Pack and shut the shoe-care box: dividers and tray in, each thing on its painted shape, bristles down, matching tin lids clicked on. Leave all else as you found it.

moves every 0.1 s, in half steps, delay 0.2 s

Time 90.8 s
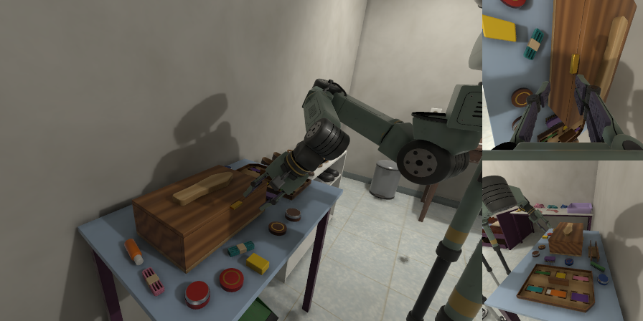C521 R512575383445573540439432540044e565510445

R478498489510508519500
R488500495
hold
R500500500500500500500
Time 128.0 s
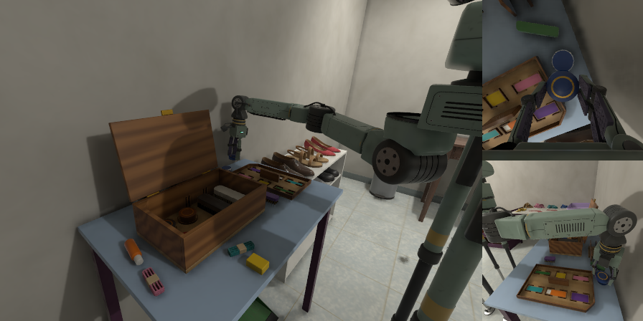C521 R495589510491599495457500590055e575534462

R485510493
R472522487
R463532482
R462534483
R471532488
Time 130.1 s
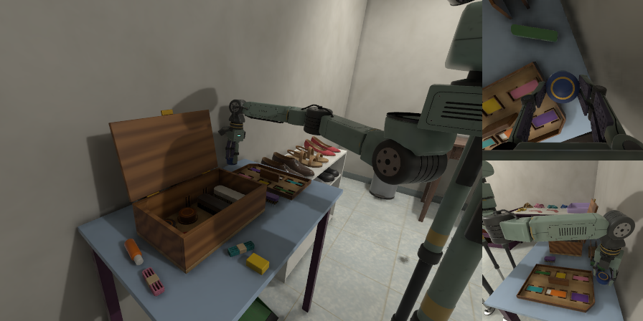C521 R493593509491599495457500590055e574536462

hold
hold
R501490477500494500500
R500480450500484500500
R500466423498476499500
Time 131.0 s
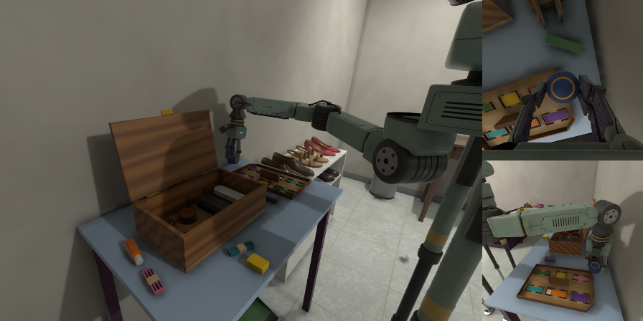C521 R494585491492600494440500580055e584530464

R501454382497462497500
R495460380496462499500
R485466379497460500500
R470482382497460500500
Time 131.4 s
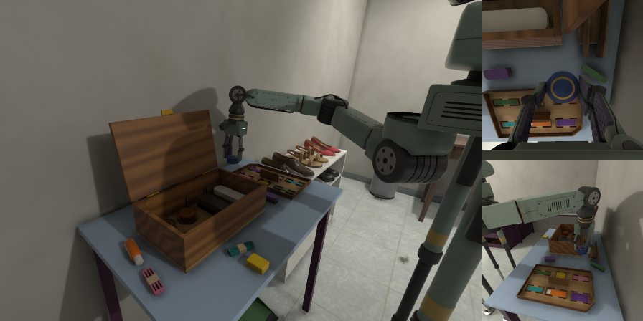C521 R494575466496600492420502560055e586525463

R460496381498462499500
R461510382500466500500
R466520379500466503500
R473530384499468502500
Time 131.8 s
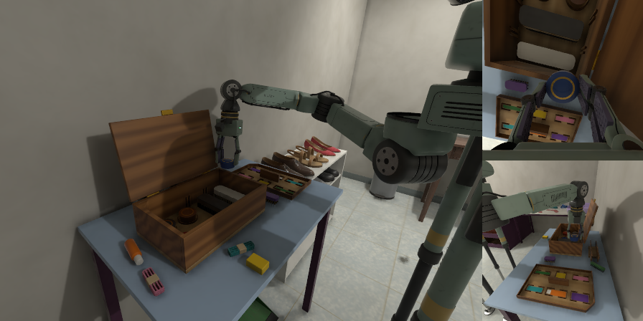C521 R489572443498599490408502538055e578523461

R476538387499468502500
R477542385499468502500
R480544385499468502500
R482546401499472502500
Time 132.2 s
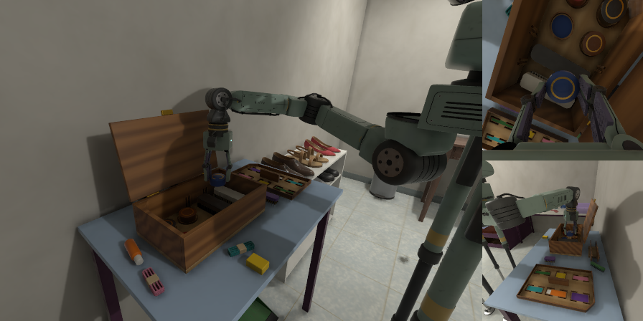C521 R482579414500600490401501511055e562527456

R486548415496476502500
R490540438499484502500
R494530461499490502500
R497516482
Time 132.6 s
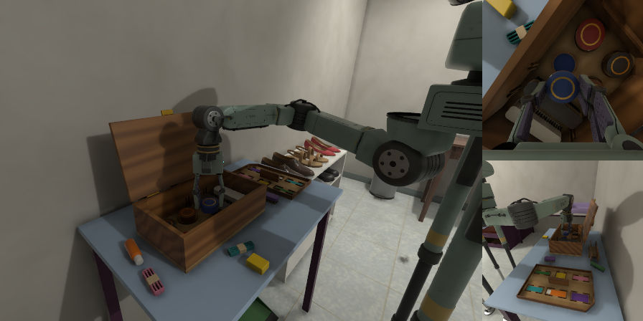C521 R478589394502599489400501491055e551532450

hold
hold
hold
hold
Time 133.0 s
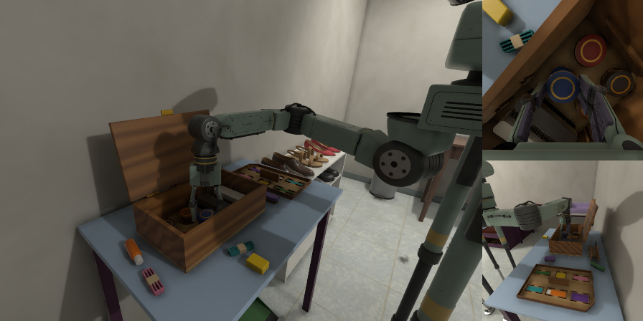C521 R477592390501599489401500488055e550533450

hold
R502500501
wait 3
R503512497
R505524494
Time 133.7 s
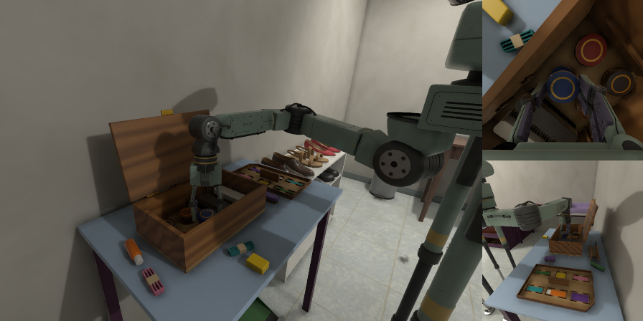C521 R478592390501599489401500488055e550533450

R504530495
R503528497
R501522498
R500518500
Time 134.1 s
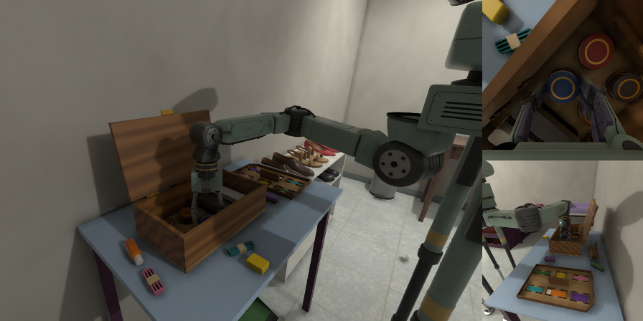C521 R478597389502599489401500488055e550535450

R500510500
hold
hold
R500502500500498500510
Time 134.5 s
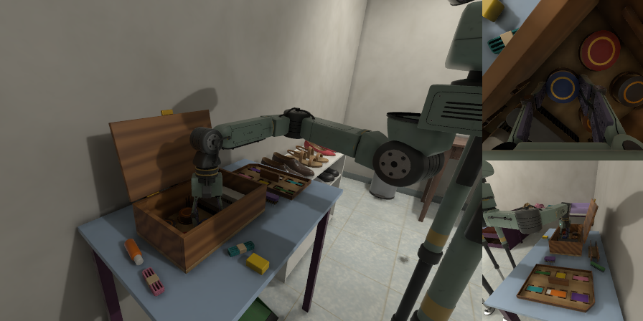C521 R478600389501599489401500488055e550537450

R500502500500498500507
hold
hold
hold
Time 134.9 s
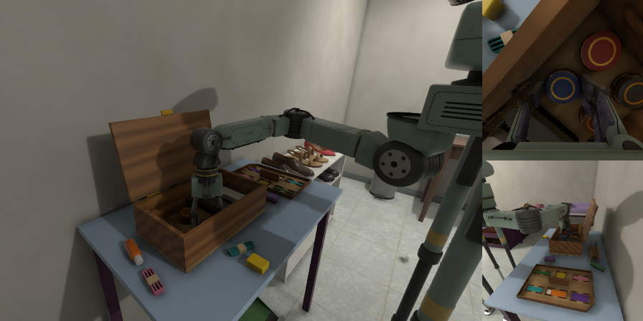C521 R478601389502599489401500487063e550537450

hold
R499468504500500500510
R501438511500502500500
R507440529498506499500
R512456550496510499500
R518460581493516499500
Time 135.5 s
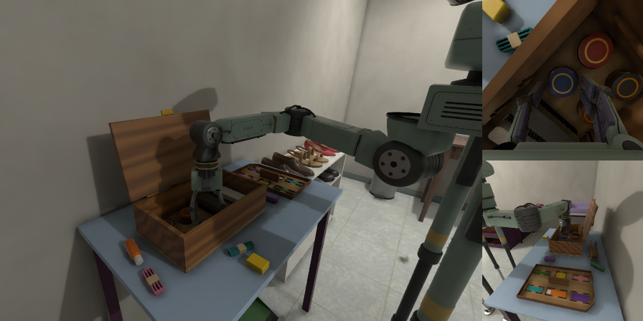C521 R479592391501599489401500488070e552532451

R525458603491522498490
R529458614489524498500
R527462616489524498477
R526462620489526498500
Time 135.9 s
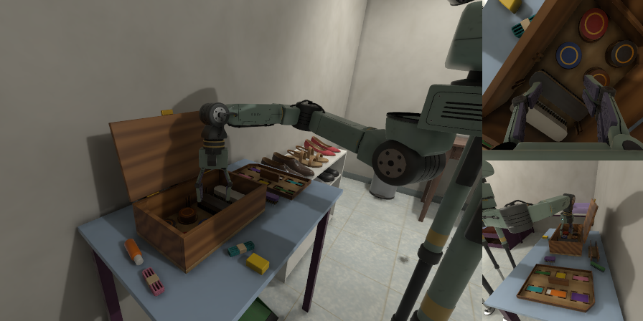C521 R482584407500599484400500499073e563531457

R528464618489526498475
R529470620489526501500
R525480619489526501484
R517492622487528500500
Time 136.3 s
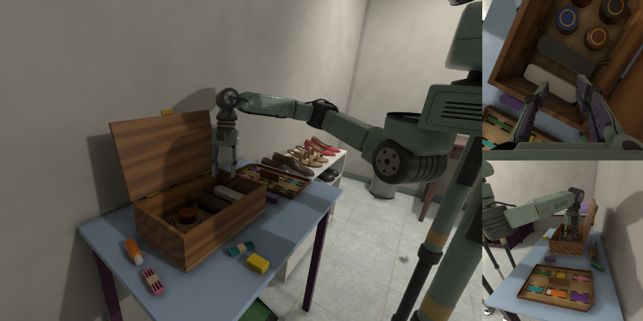C521 R489575435497597474402502521040e581531463

R503506623487530500500
R473520614489530501500
R443526604492532503500
R416528573499532502500
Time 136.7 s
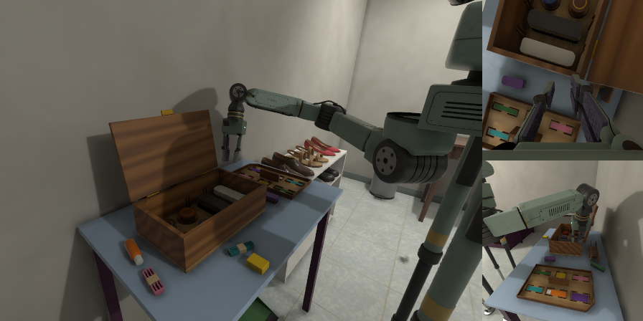C521 R491574462489593466409505541028e583534464

R402528547506530500500
R399528511514522499500
R408524479520514498500
R429518469518506497500
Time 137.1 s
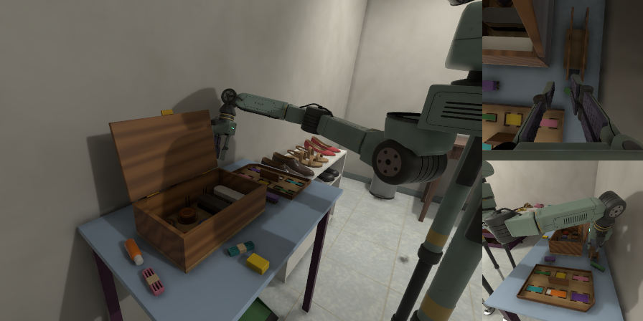C521 R476579476482592466419506558028e568535460

R451516474513500498500
R473510485
R490504494503500500500
hold
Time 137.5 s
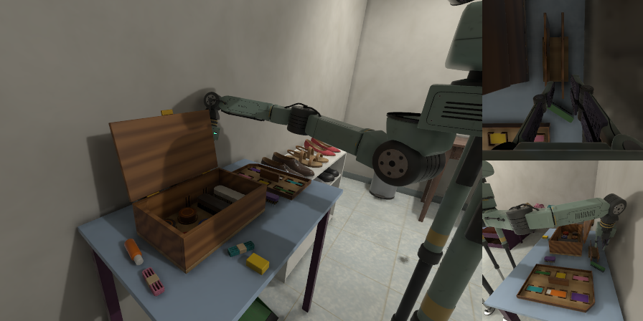C521 R460584472483596478422501563028e554535453

hold
hold
R497516495
R493534489
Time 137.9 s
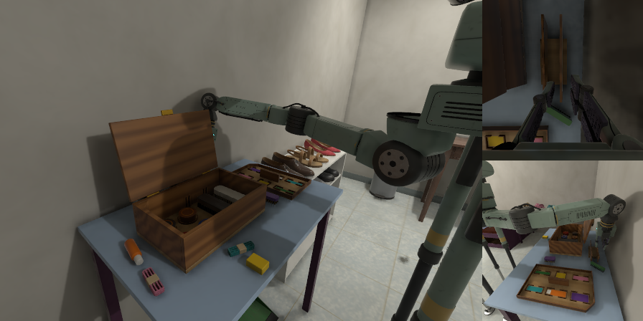C521 R460584471483596478423500563028e554535453

R492548485
R493550486
R495542488502500501500
R497530492
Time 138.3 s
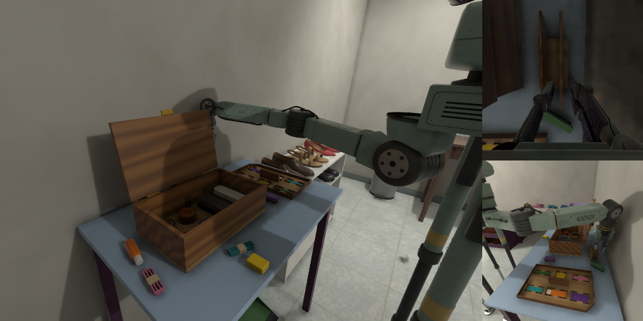C521 R458592469483596478422501563028e554539453

R498516496
hold
hold
R500500500500500500472
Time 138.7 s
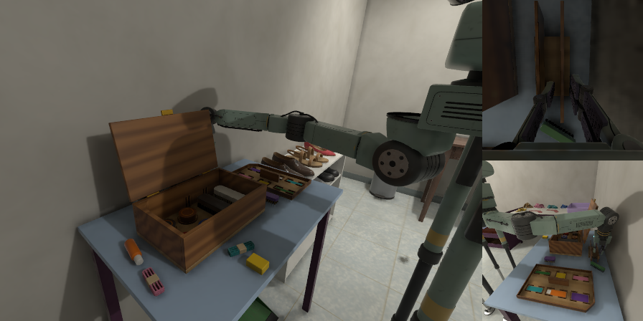C521 R458597467482596479423500563028e555541454

hold
hold
hold
hold
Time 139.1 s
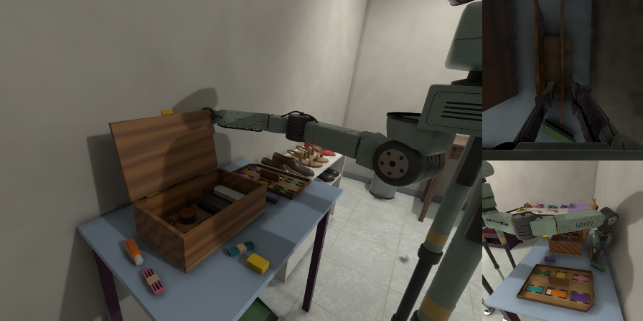C521 R458597467482596479423500563021e555541454

hold
hold
hold
hold
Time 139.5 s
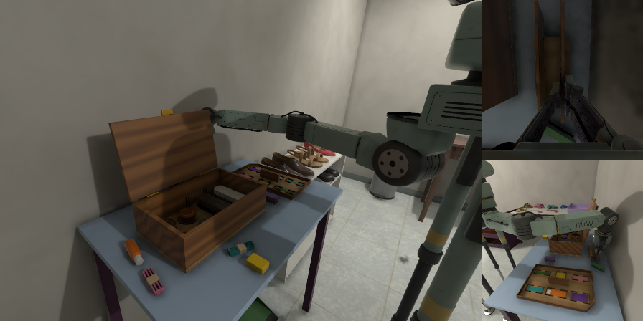C521 R458597467482596479423500563005e555541454

hold
R500474500
R503450503
R515442516498506506500
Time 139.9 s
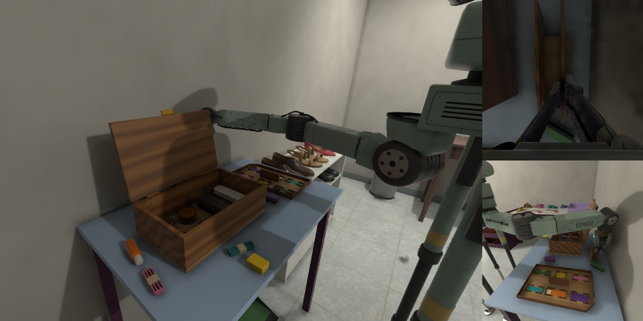C521 R458596467482596479423500563005e555540454

R529450530494516510500
R552454547491538508500
R568454550489560504500
R587460527492572501500
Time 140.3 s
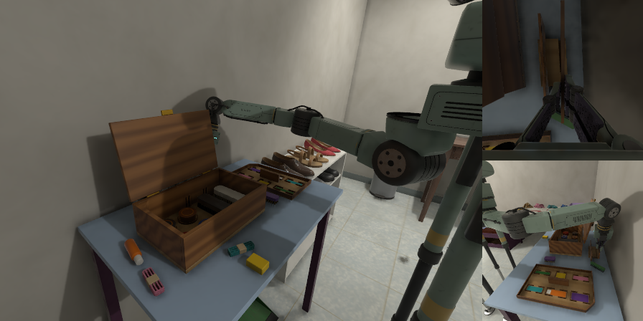C521 R462585472476595479429498570005e560537456

R602464495493578499500
R605466463497576497500
R606468441501574496500
R598472429504568493500
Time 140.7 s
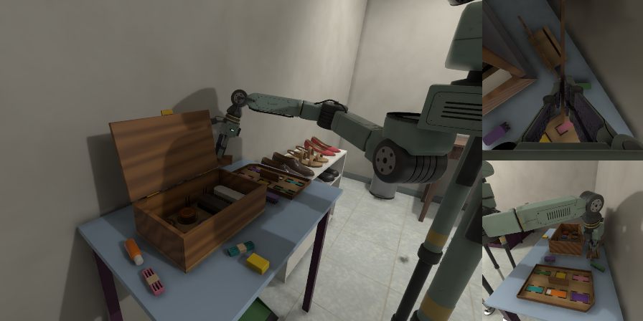C521 R482577476466594491477501597005e587531464

R592472423502564491500e570428476
R586472415501560490500e551442478
R576474408501552490500e527464484
R556476398499540492500e500492497
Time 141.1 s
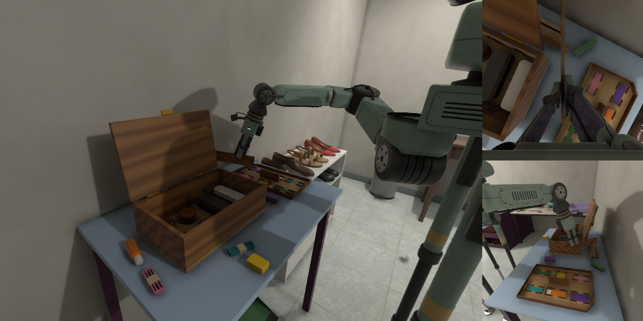C521 R503570460470595511528498596005e611516462

R533478391498528493500e472496502
R492484393e438486502
R454492397496498499500e404510510
R434504412494492500500e393524511
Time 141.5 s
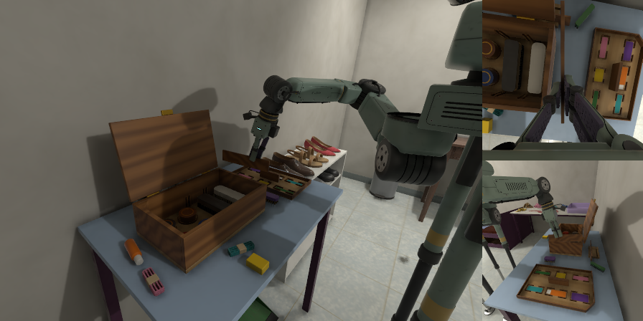C521 R513565435478596518553496585005e609510460

R434512430496490502500e407514502
R446518446497492503500
R463518466497494503500
R482512484
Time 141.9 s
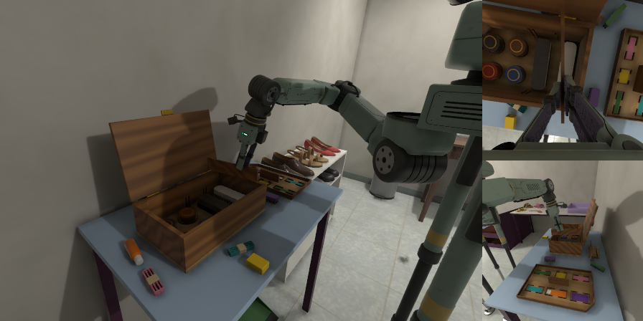C521 R501566420477596514548498588005e592513461

hold
hold
hold
R502522501500500503500
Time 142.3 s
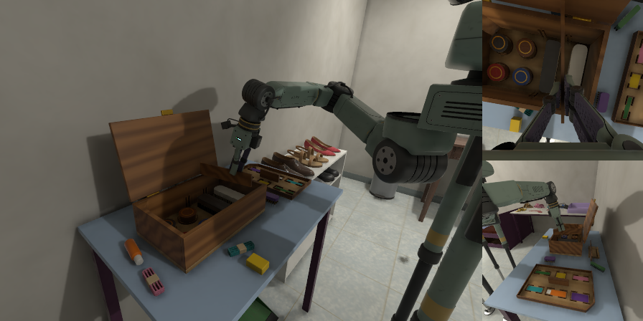C521 R497569416476596513547500588005e586514460

R503546500500502503500
R500554494500514500500
R494550492500526500500
R495542493500526500500
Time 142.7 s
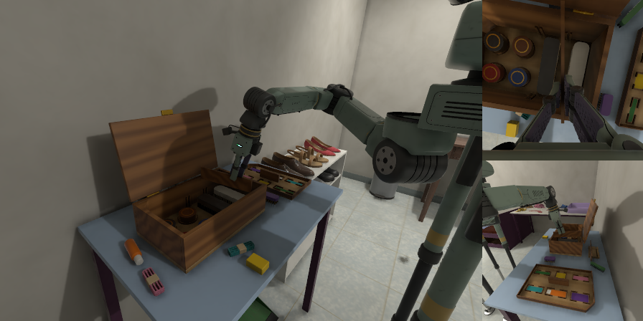C521 R498575417475596513548500588005e586516461

R498534496500516500500
R498530499500508500500
R498530499
R500532500
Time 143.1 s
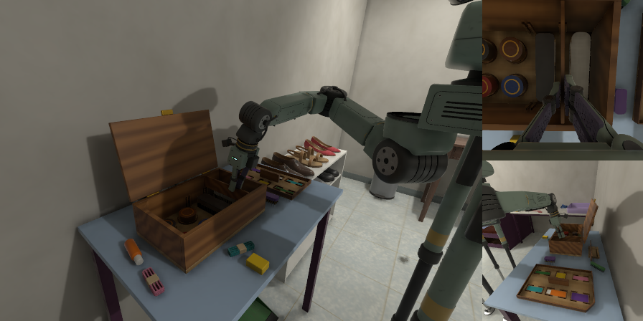C521 R497585415478596517562500579005e581518461

R500536500
R500538500
R500534500
R500522500
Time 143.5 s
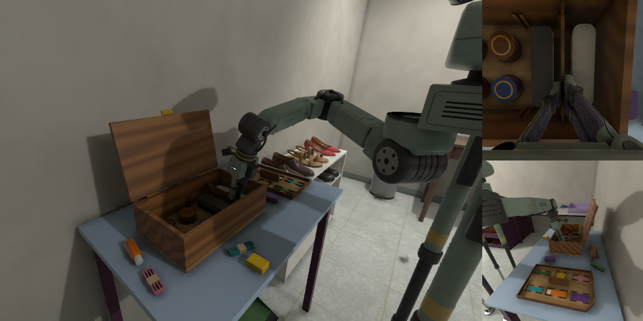C521 R497592415478596517562500579005e579522461

hold
hold
hold
R500500500500500500510
R500500500500500500506
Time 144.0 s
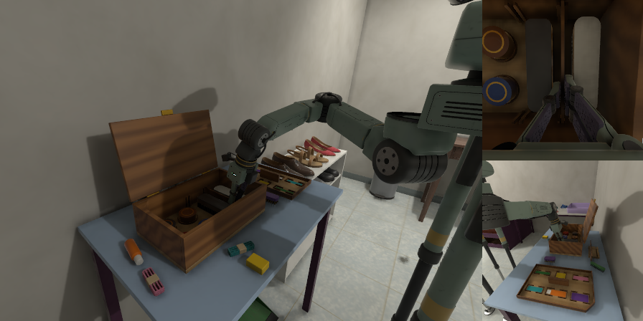C521 R497595415478596517562500579005e579523461

hold
hold
hold
hold
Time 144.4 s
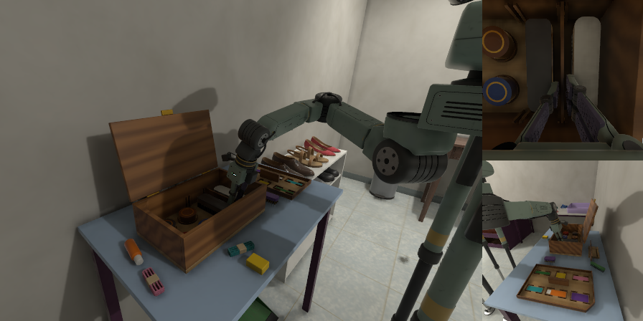C521 R497595415478596517562500579012e579523461

R508466494
R514436493498502499500
R510436513495514496500
R500448540492528493504
R493452570488546490500
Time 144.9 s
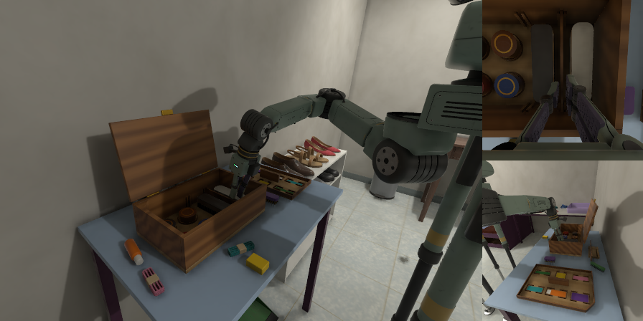C521 R498585415480596517565501576012e582518461

R488450595482562487511
R484462610476572488500
R483478615474576491507
R481496618473578495500e503526508
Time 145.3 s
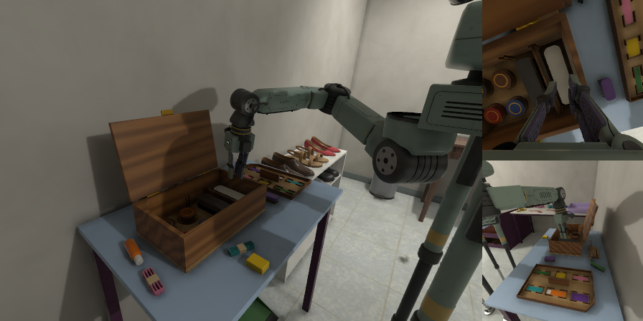C521 R496576431492599511588502548023e584516461

R475506615474578499500e498534509
R459516610475576502500
R441524600475574505500
R429532576478568507500
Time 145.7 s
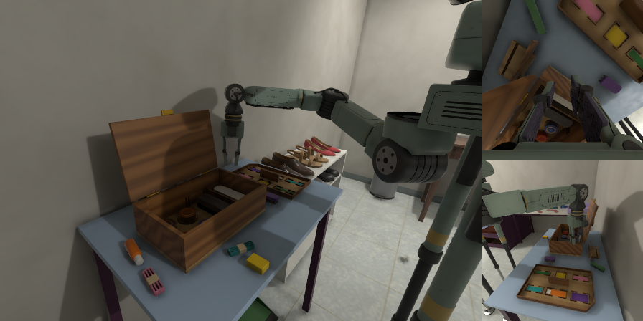C521 R492575456497600492599503490028e584520462

R426532550484558507500
R438528523488544505500
R454526505492530506500
R476516498
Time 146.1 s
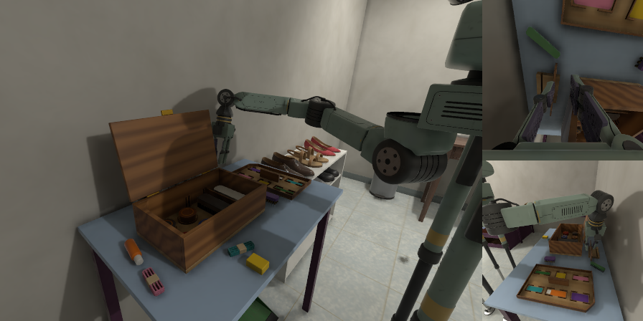C521 R476582471486597478582499443028e571530460

R491504498500504503500
hold
R498500499502500501500
hold
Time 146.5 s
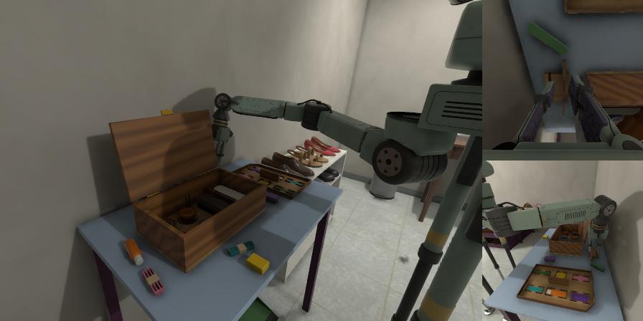C521 R473584471482596478578500437028e570531460

R498502499
R495516493
R492534485501500498500
R490546481
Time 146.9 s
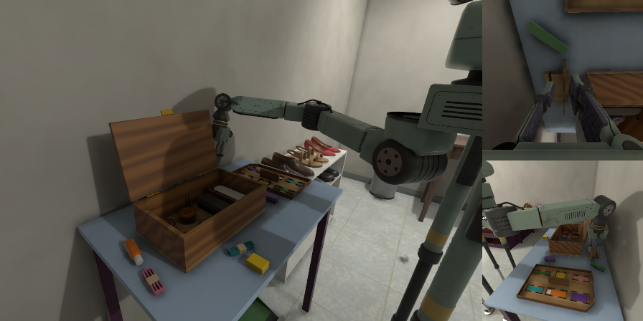C521 R472584471482596479578501437028e570531460

R490550481
R493544486
R497532492
R498516496
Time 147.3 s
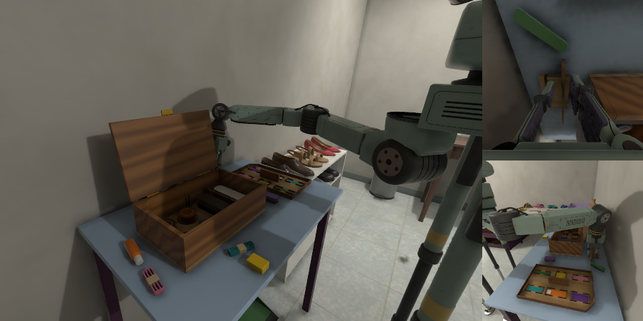C521 R470595467483596479578500437028e569536460

hold
R500500500
R500500500500498500472
hold
hold
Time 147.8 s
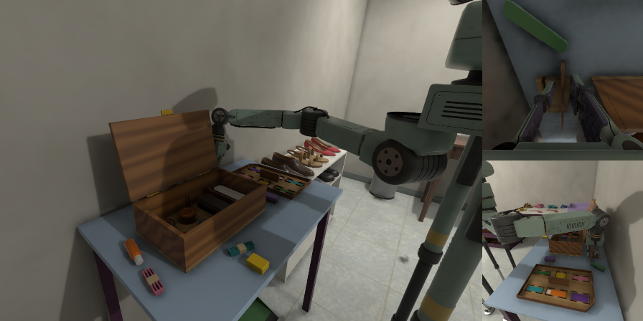C521 R470597466483596479578500437028e569537460

hold
hold
hold
hold
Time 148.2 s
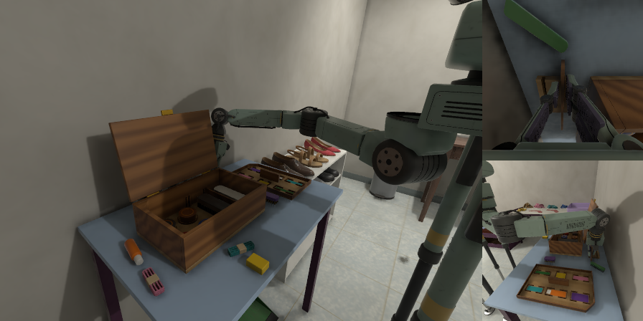C521 R470597466483596479578500438006e569537460

hold
hold
hold
R500474500
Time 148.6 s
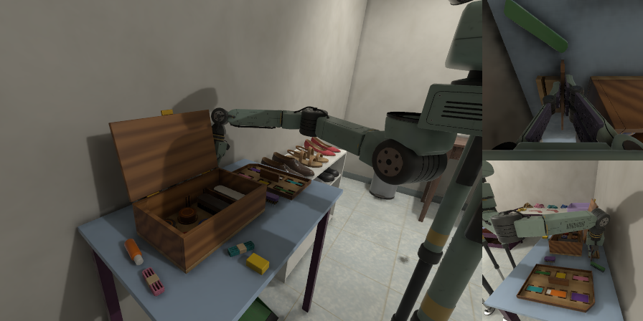C521 R470597466483596479578500438005e569537460

R500450503
R504442517501494498500
R510448538503488500500
R525452566504480501500
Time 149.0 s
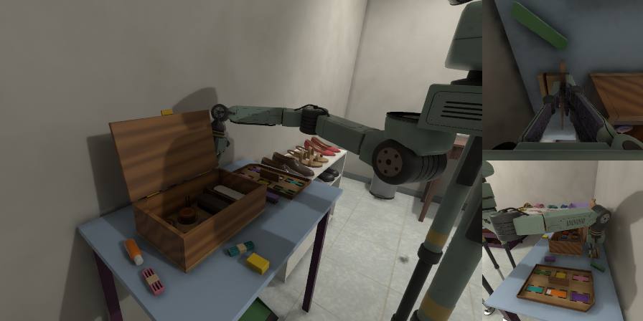C521 R470590467483596479579501438005e568533460

R542452589507476501500
R552460602511478502500
R552470605515484505500
R556474598515480505500
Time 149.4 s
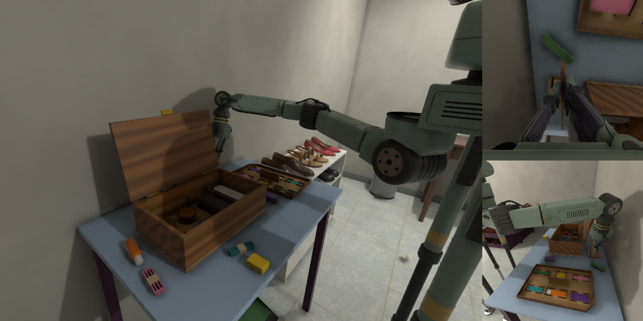C521 R475581480485597480586502449005e568530459

R556478579513472503500
R547482543510460503500
R541486514507450501500
R534488482503440500500
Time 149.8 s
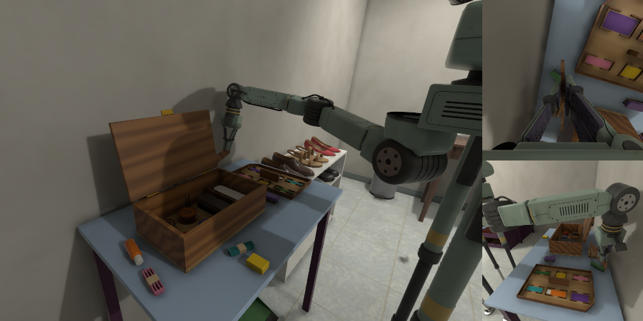C521 R487575500485598487593509465005e572527460

R531488464501430498500
R530488447501420498500
R529486435500412497500
R527486428498410496500
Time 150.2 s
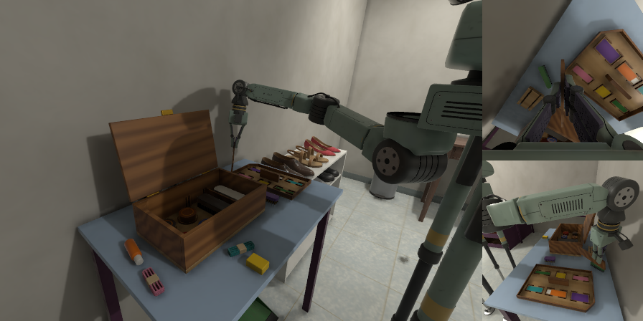C521 R495572499491598485599511509005e578525461

R527488426498410496500
R526488427500410497500e517476499
R526486427500408497500e518476497
R524486426500410497500e514474496
